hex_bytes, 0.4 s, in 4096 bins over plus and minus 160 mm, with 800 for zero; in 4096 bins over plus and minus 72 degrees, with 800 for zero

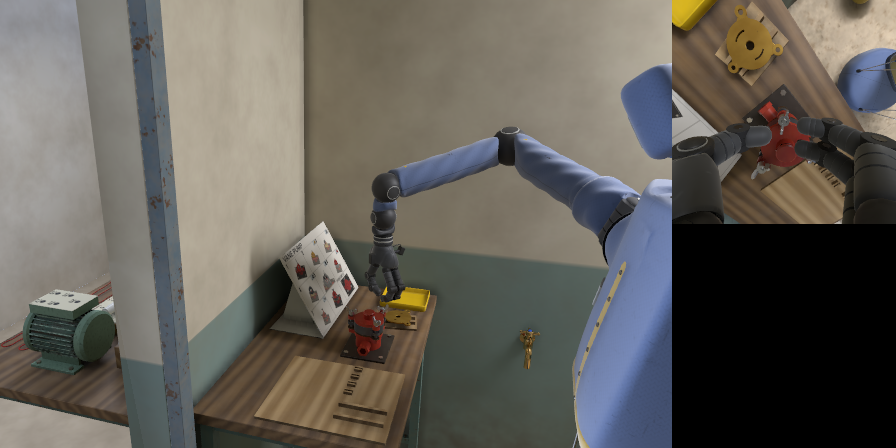R 157 726 1531, 3 100 -4, 52 -5 -85, 28, tips 0 -26 159, 15 24 160, -15 24 160. Base. Camera 882, 0 30 95, 100 -1 0

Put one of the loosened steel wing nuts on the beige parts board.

8017EF988800800800D13800800800800800800800800800800800800
